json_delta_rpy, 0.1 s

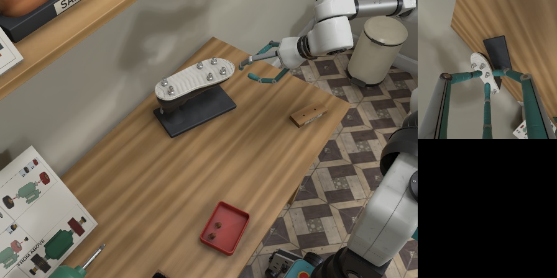R 544 -215 240, 70 11 -71, -35 92 -20, 30, tips 0 -21 199, 19 10 199, -18 11 199. Base. Camera 113 537 1071, 35 -47 -81, -78 -63 3

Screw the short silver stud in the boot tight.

{"done": true}
